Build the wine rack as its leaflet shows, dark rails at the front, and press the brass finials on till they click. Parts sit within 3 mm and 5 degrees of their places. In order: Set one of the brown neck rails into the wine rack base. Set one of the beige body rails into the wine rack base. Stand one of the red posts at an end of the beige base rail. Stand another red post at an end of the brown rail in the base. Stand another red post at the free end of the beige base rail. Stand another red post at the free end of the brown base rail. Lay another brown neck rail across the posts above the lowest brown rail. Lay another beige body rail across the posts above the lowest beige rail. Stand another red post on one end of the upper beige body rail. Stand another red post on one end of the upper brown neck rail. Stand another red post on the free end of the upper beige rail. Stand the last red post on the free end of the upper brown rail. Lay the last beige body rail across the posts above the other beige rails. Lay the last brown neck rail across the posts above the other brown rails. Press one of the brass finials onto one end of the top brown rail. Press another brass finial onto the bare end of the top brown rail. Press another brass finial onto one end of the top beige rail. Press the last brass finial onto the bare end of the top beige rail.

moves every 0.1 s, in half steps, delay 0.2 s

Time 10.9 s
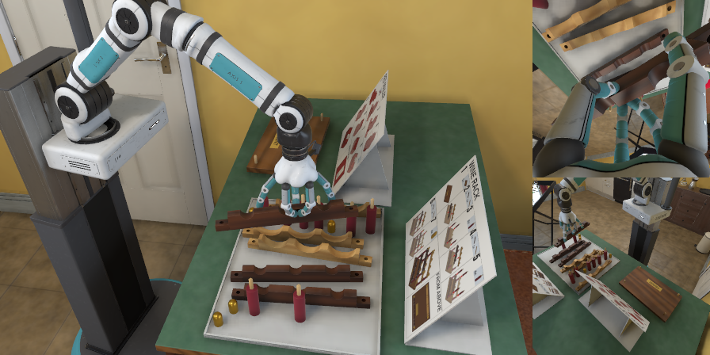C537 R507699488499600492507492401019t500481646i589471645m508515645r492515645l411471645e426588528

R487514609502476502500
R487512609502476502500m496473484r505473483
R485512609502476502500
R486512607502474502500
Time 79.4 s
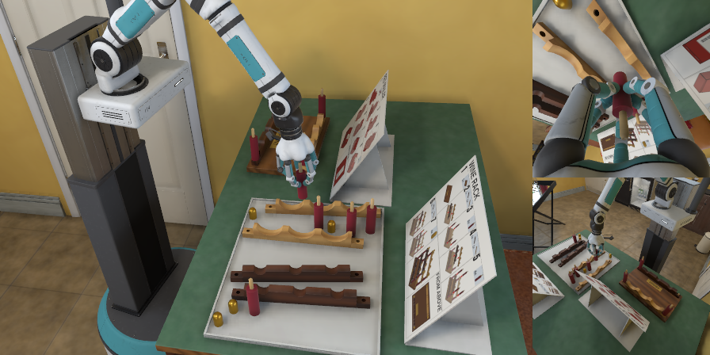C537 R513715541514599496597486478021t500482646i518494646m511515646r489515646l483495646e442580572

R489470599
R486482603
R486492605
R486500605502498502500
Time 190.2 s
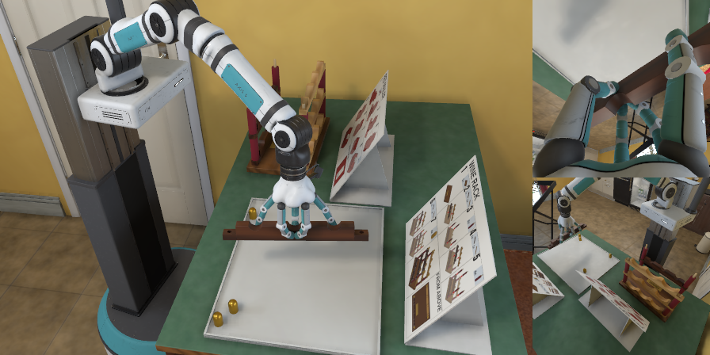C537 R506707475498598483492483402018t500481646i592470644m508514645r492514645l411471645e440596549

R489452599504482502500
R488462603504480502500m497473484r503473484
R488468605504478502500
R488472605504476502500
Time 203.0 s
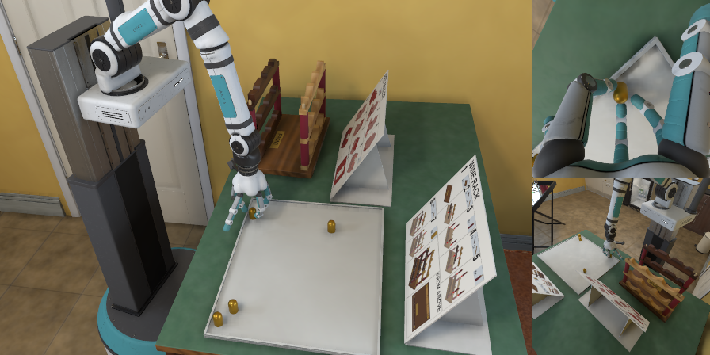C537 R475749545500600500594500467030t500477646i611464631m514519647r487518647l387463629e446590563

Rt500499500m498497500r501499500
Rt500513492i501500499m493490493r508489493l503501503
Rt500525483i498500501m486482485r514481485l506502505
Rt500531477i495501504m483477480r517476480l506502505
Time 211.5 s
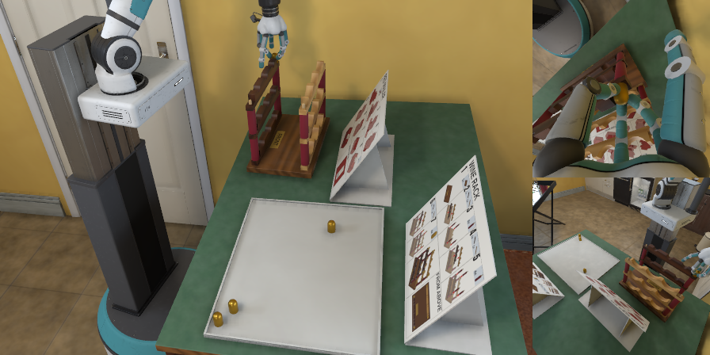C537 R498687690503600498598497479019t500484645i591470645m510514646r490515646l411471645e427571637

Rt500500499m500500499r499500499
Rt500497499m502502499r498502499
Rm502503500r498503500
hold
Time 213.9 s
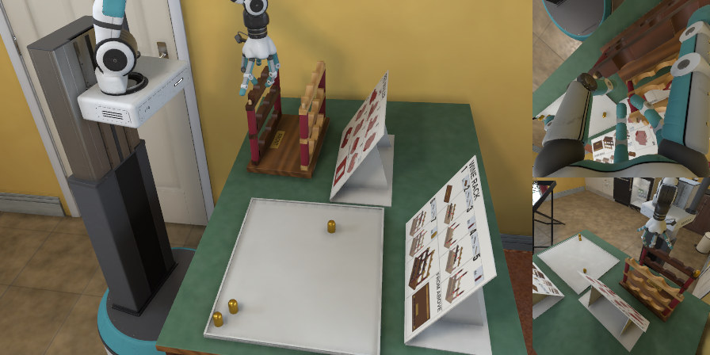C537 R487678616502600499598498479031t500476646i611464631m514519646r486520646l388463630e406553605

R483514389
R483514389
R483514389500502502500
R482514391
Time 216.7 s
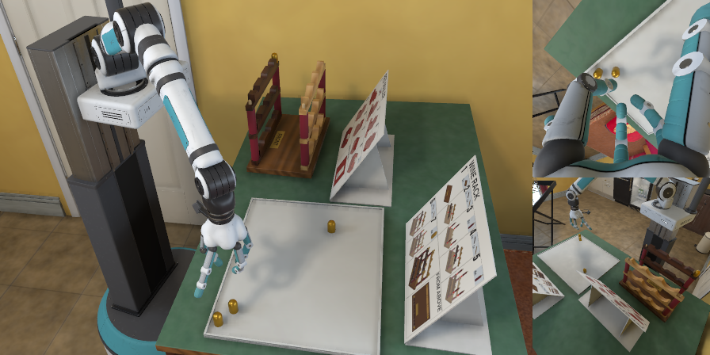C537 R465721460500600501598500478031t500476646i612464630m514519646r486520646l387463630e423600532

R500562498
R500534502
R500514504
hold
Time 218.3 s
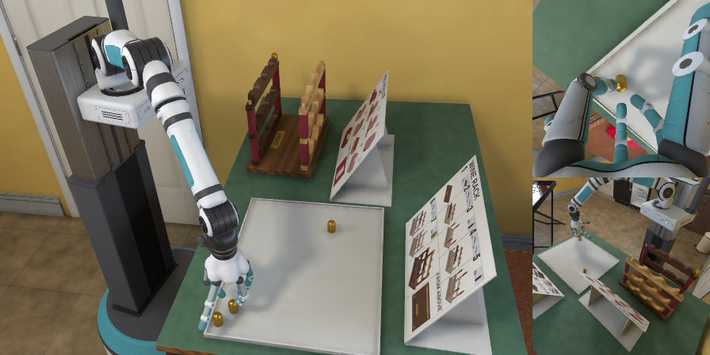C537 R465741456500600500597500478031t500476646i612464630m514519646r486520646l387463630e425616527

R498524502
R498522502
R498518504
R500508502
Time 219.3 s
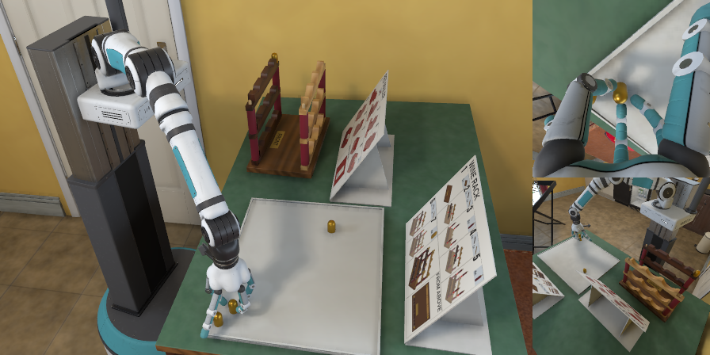C537 R465749457500600500597500478031t500476646i612464630m514519646r486520646l387463630e426622525

Rt500504500m497496500r503496500
Rt500499500m497496500r500500499
Rt500513493i501500499m493491494r507489493l501500501
Rt500525483i498500502m487482486r514480485l504501503
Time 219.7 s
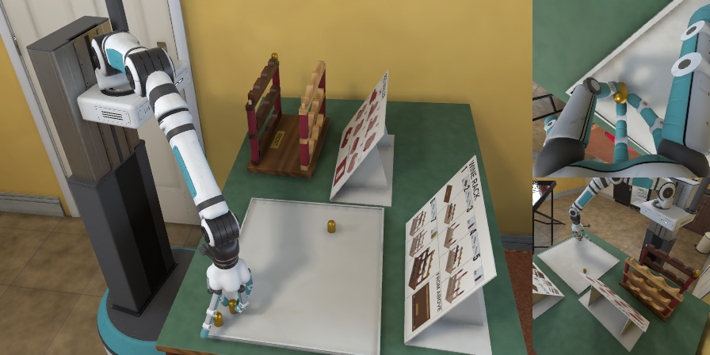C537 R465749457500600500597500478021t500481647i611464631m511514647r489515648l387463630e425622525

Rt500527482i494501505m487482485r515480485l507503506
R498488502t500524484i493502506m488484487r513482487l506502505
R498470504t500524484i493502505m488483486l506502505
R500446514i495502504r513481486l506502505
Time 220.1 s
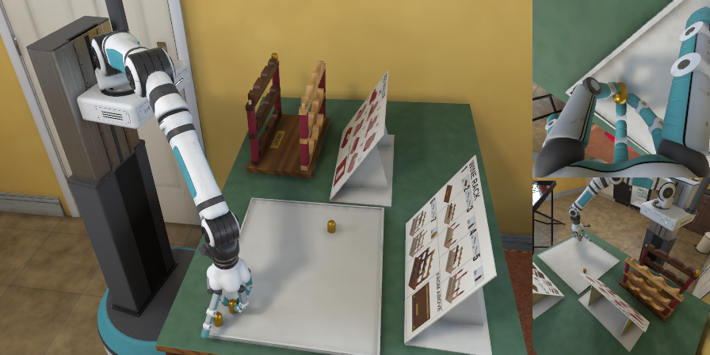C537 R465749457500600500597500478017t500483646i608465633m509513646r490514646l392465633e426622525

R503426530i496501503l506502504
R502418551t500526483i496502503m487482486r514480485l506502504
R504426571t500529479i498501501m485479483r516477482l505501503
R506438589t500531476m484477480r517475479l505502503
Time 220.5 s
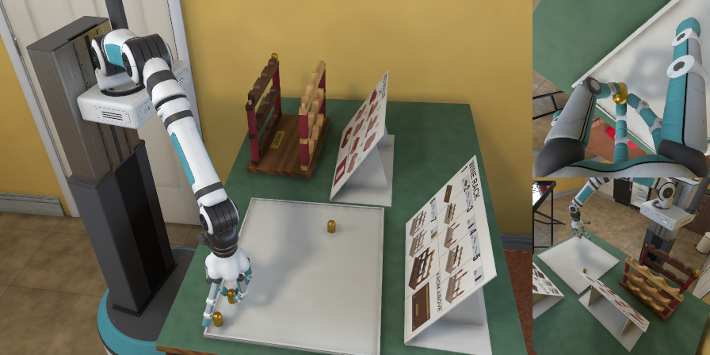C537 R465739459500600500597500478017t500483646i601467639m509513646r490514646l399467639e425612528

R507448597500502500500t500532475i499500500m483476479r518474478l505502503
R506454601i496501502
R506458601i495502503l503501502
R506458601502502500500i495502503
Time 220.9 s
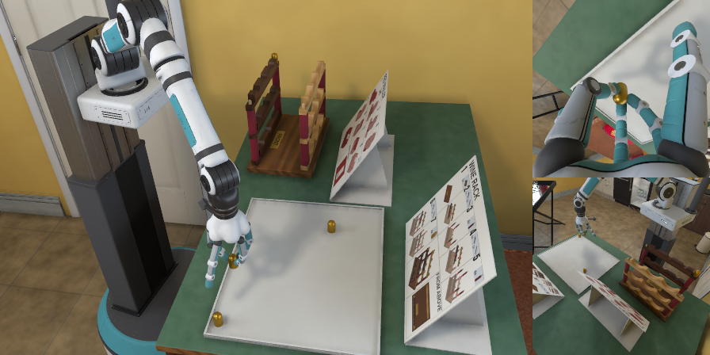C537 R466726477500600499597499477017t500483646i598468640m509513646r490514646l405469642e425592538

R507458599
R507458599502504500500
R505458599i498500501l499500499
R504458601500502500500
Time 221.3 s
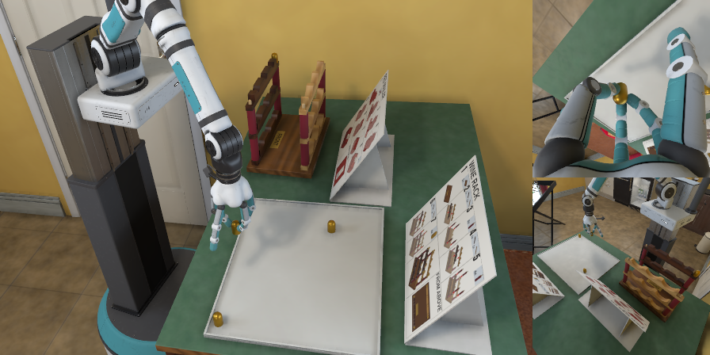C537 R468717499500600499597499476017t500483645i593470644m509513646r490514646l407470644e424578551

R507458599500502500500
R507458599502502500500r517474478l502500501
R505458599502504500500
R505458599
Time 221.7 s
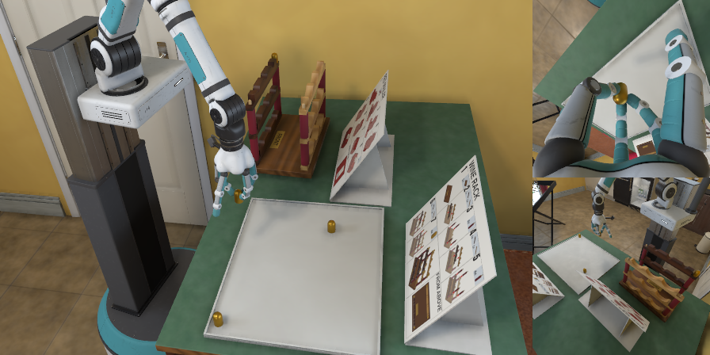C537 R470708520500600499596499474017t500483645i592470644m509513646r490514646l407470644e421567565

R507458599502502500500
R507458599502502500500
R507458597502502500500
R505456597502502500500
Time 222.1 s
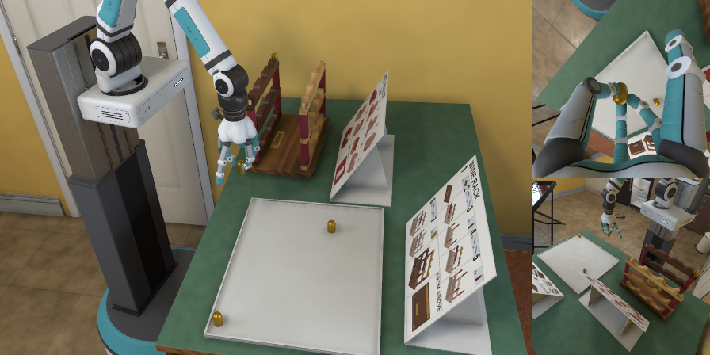C537 R471699542500600499596500472017t500483645i592470644m509513646r490514646l409470645e416560579

R505456597500504500500
R505458599
R507458599502502500500
R507458597
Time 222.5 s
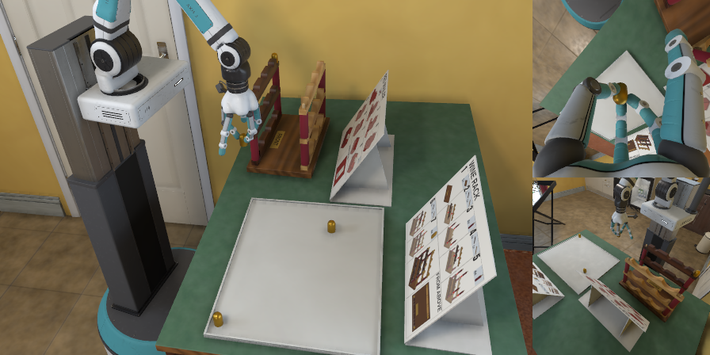C537 R473690563500600499595500469017t500483645i592470644m509513646r490514646l409470645e408554591

R507458597502502500500
R507458597502502500500
R507458597
R507462595502502500500
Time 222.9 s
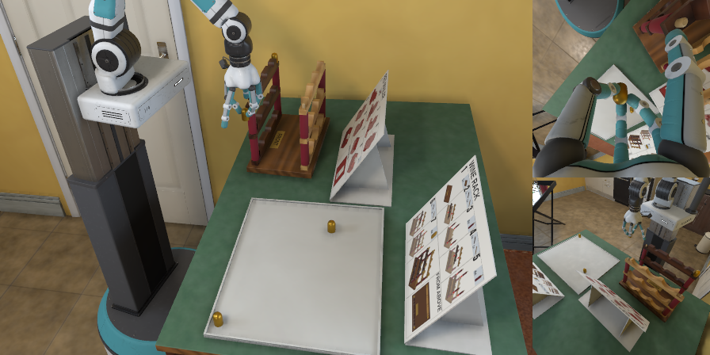C537 R475682585500600499595500468017t500483645i592470644m509513646r490514646l409470645e399552598

R505468593
R505482577
R504500553
R503510527
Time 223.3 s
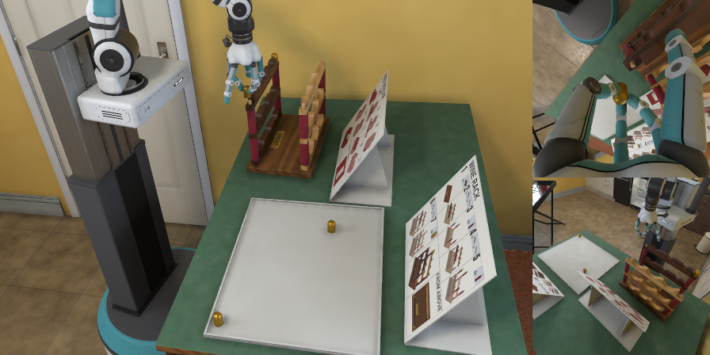C537 R476674606500600499594500467017t500483645i592470644m509513646r490514646l409470645e395551602

R501506508
hold
hold
hold
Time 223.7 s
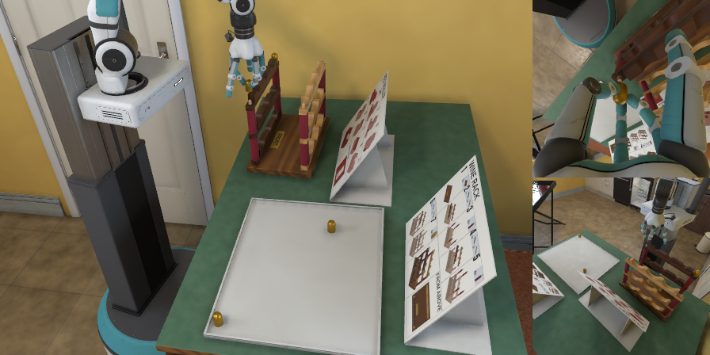C537 R477675614500600499594500467017t500483645i592470644m509513646r490514646l409470645e396551603

hold
R498500496
hold
R496500496
hold
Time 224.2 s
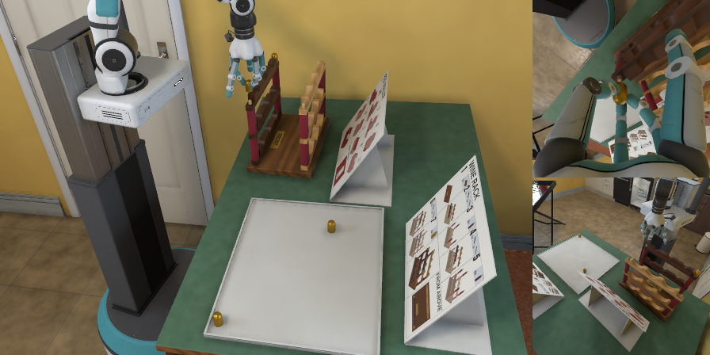C537 R477675614500600499594500467017t500483645i592470644m509513646r490514646l409470645e397551603

hold
Rm483475478r517473478
R496498500496500496500
R494500499493500491500
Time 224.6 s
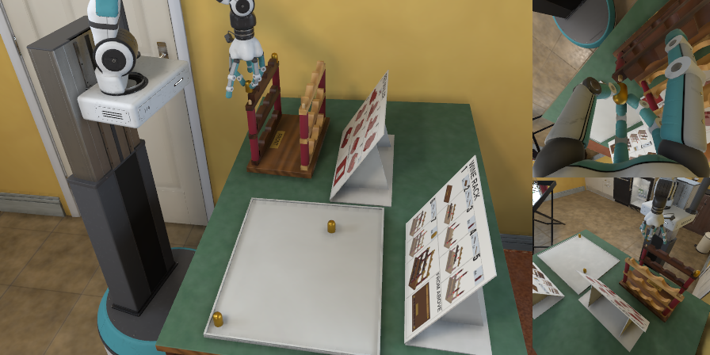C537 R477675613500600499594500467017t500483645i592470644m509513646r490514646l409470645e397551603

R492504501493500491500
R494508499
R496514498
R498520498
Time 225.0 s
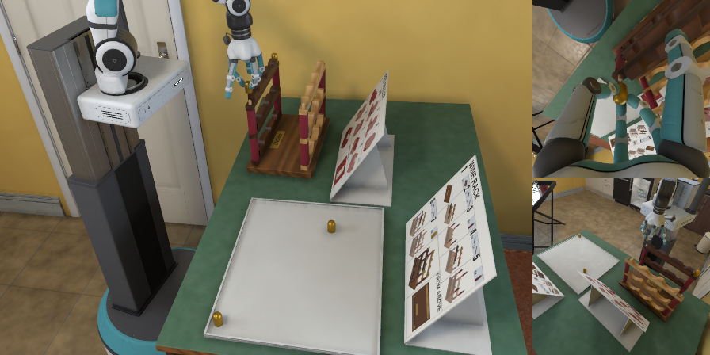C537 R476676614504600495594494467017t500483645i592470644m509513646r490514646l409470645e394551603

R500524498
R498522498
R498518498
R496514500
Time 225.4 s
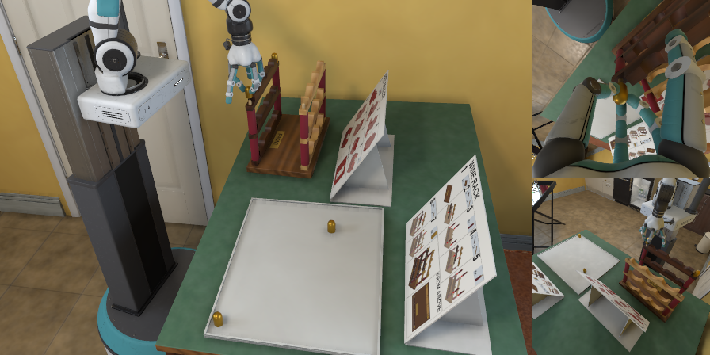C537 R476681613504600495594494467017t500483645i592470644m509513646r490514646l409470645e397551604

R496512500
R498512498
R498512498
R498514498
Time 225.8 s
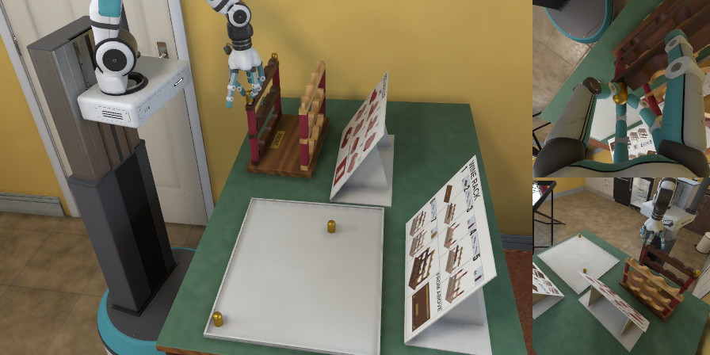C537 R476684614504600495594494467017t500483645i592470644m509513646r490514646l409470645e400552604

R498516500
R496516500
R496522498t499531477m484475478r517473478
R496530498t500531476m483476479r519474478
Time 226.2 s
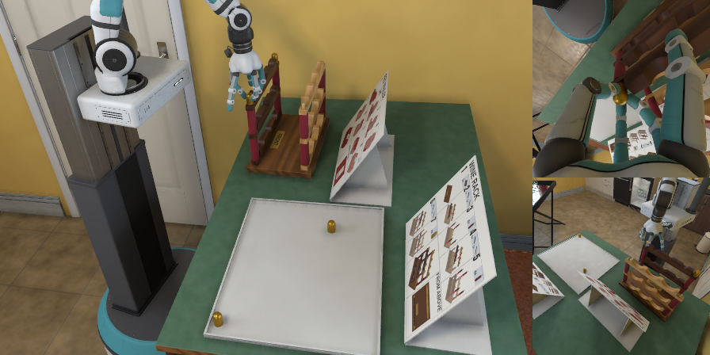C537 R477687614505600495594494467017t500484645i592470644m509513646r490514646l409470645e402552604

R496534498
R494538497
R494538497
R494538497
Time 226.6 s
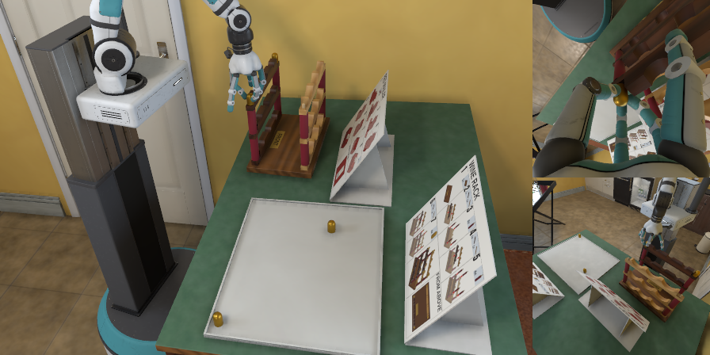C537 R477687614506600495594493467017t500485644i592470644m509514645r490515646l409470645e404553605

R496530498
R494518497
R496506498
R496498498
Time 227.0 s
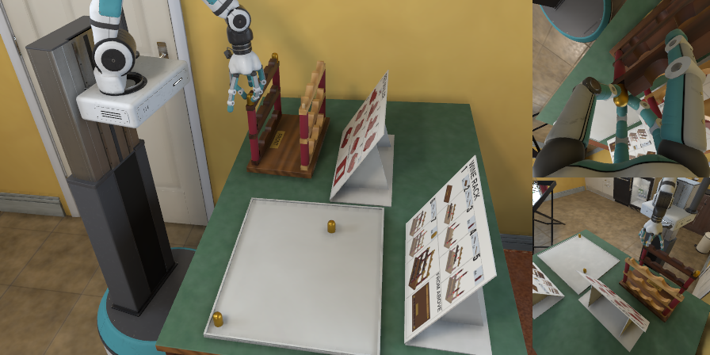C537 R477687614506600495594493467017t500486643i592470644m508515645r490516646l409470645e403553605

R496492498
R496490498
R498490498
hold
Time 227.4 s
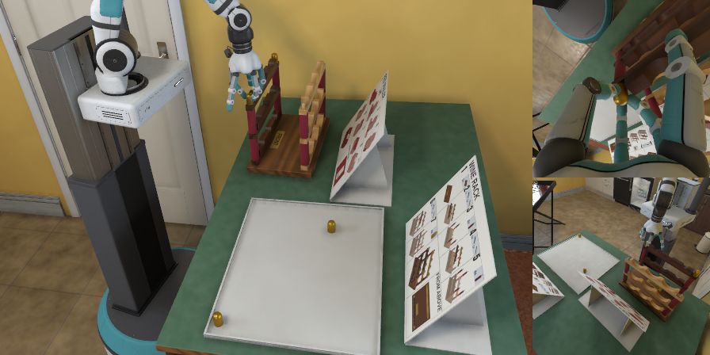C537 R476687614505600495594494467017t500485644i592470644m509514646r490515646l409470645e402553604

hold
hold
R496504498
R496508498
R496506500
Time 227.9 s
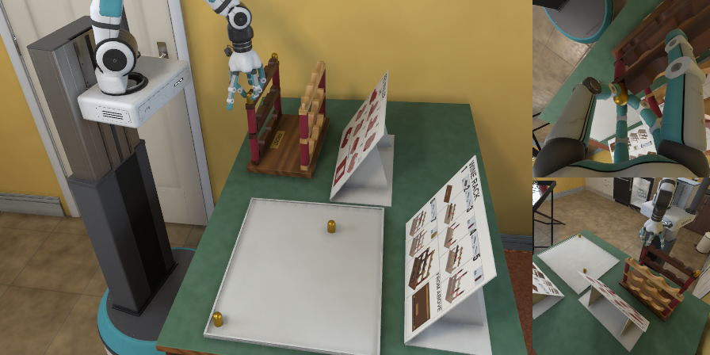C537 R477686614505600495594494467017t500485644i592470644m509514646r490515646l409470645e402552604

hold
hold
R498502498
Rt500524483m486480485r514479484
Rt500509496m495493496r505492496
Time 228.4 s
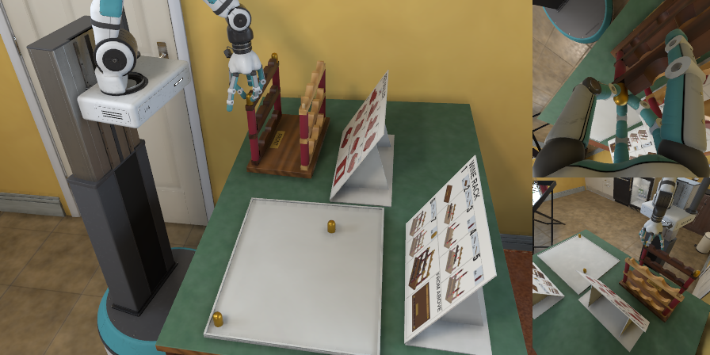C537 R476687613505600495594494467017t500485644i592470644m509514646r490515646l409470645e402552604

Rt500499500m500500501r500500501
Rm500501500r500501500
Rt500500499m500500499r500500499
Rt500500499m500500499r500500499
Rt500498499m502502499r498502499
Rt500497500m502503500r498503500
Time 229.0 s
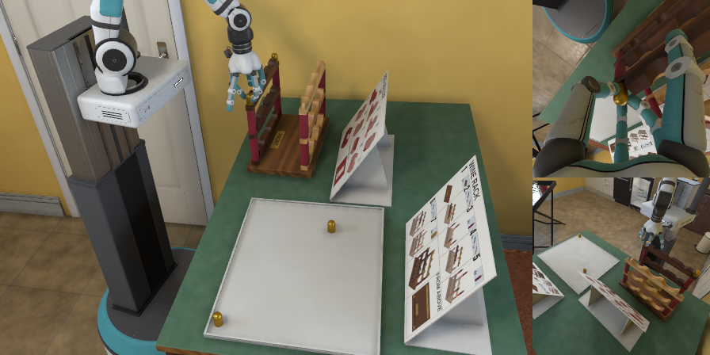C537 R476687613505600495594494467022t500483645i592470644m510516646r489517647l409470645e402552604

Rt500497500m502503500r498503500
Rt500498501i506498497m502502500r498502500l494498496
R498494498t500498502i512496492m502501501l487496492
R498480498t500498502i512496492r499500500l484495489
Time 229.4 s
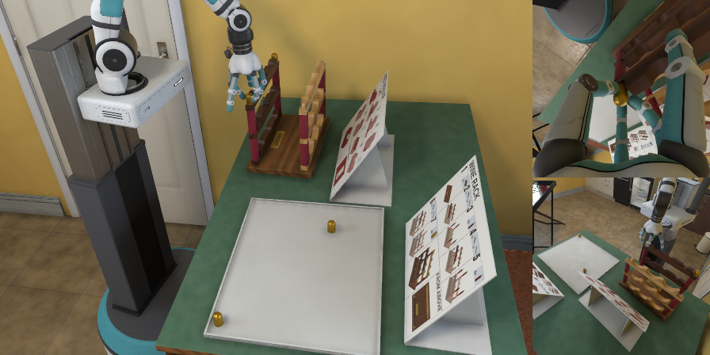C537 R476687613504600495594494467028t500480644i592470644m512518646r487520647l409470645e403553604

R497462494t500498501i510497492m501501501l487496491
R495444473i511497492l490497492
R492438449t500499500
R487458422500502500500t500499500i506498495l496499496
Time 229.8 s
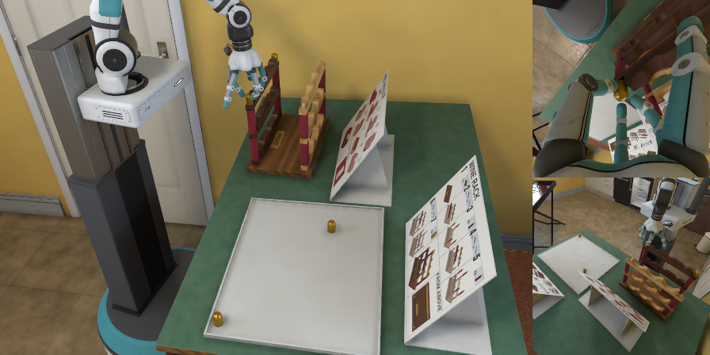C537 R476683613504600495594494467031t500477646i604466637m514519647r486520647l394465635e399552604

R485486404
R486512396
R488526396500502502500
R488534396
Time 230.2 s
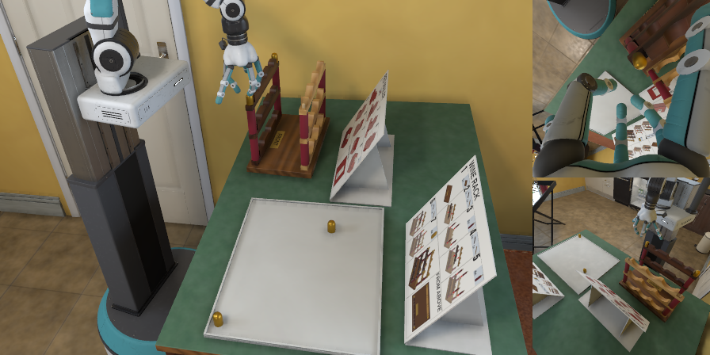C537 R474675598505600496594494466032t500476646i612464630m514520647r486520647l388464630e390550601

R486538396500502500500
R486540398
R486538398500502500500
R486538398
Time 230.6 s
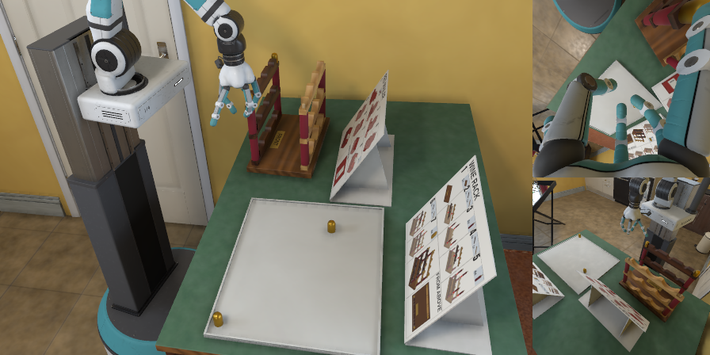C537 R472680579504600497594495465032t500476646i612463630m514520647r486520647l387464629e396551598

R486540398498502502500
R486540398
R486540398500502500500
R486538398500502500500
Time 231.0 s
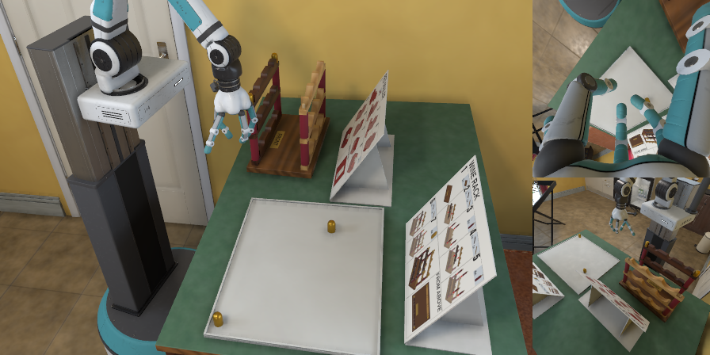C537 R469690554503600497593496464032t500476646i612463630m514520647r486520647l387464629e405554589

R486538398
R485538400500502502500
R485540400
R485540400500502500500
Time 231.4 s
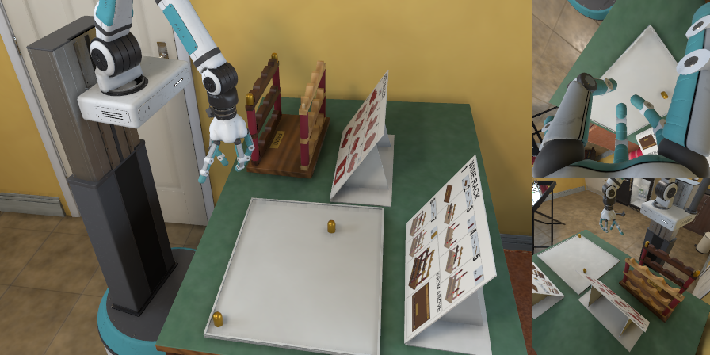C537 R466698533503600498593497463032t500476646i612463629m514520647r486520647l387464629e412559577

R485538400498504500500
R485536402
R487536402500502500500
R487536402
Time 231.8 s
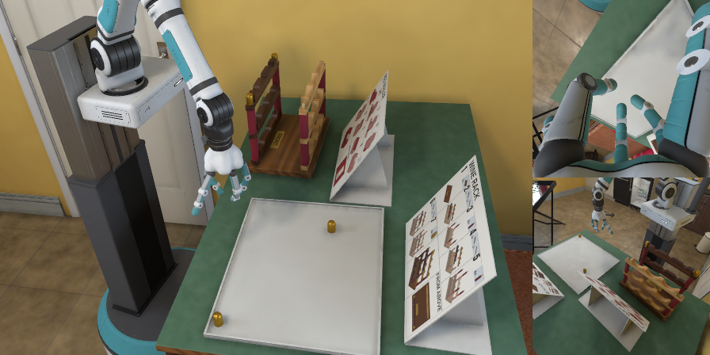C537 R463707511502600499592498461032t500476646i612463629m514520647r486520647l387464629e417567562

R485538402500502502500
R485538402
R487536402
R487536402498502500500
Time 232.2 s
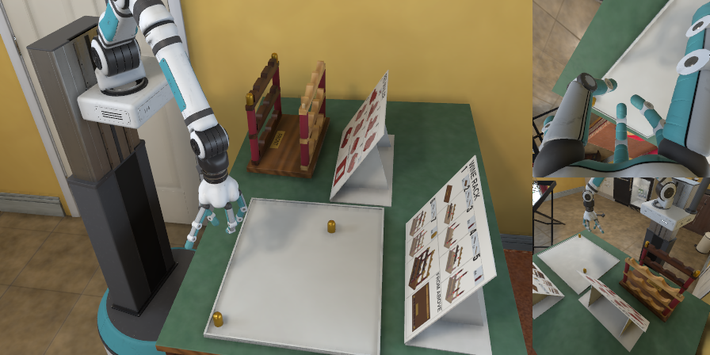C537 R461715489501600500592499460032t500476646i612463629m514520647r486520647l387464629e420579547

R487538404
R487544406500502500500
R486548408
R487554418
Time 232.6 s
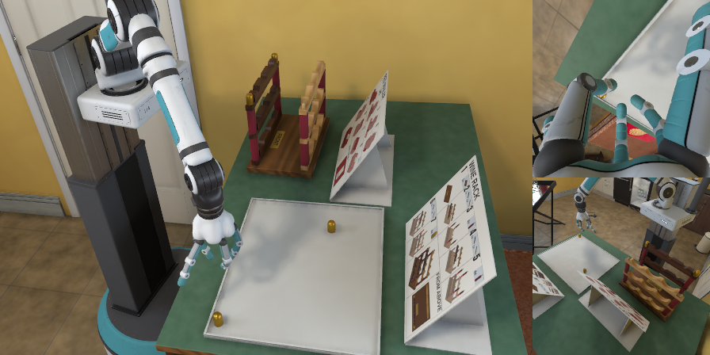C537 R458724468501600500591499459032t500476646i612463629m514520647r486520647l387464629e420594535

R490558432
R495552459
R498540482
R498520496
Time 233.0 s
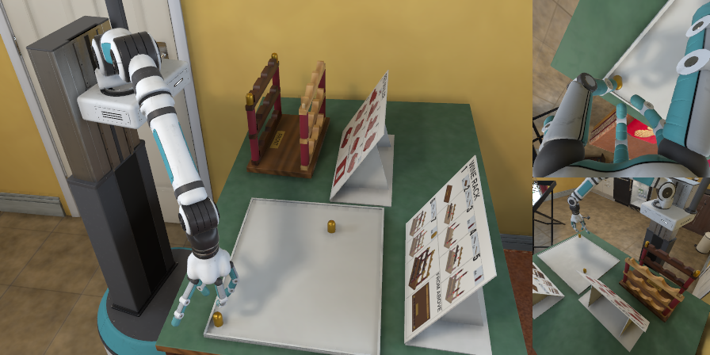C537 R455736449500600501591500458032t500476646i612463629m514520647r486520647l387464629e419614524

hold
hold
hold
hold
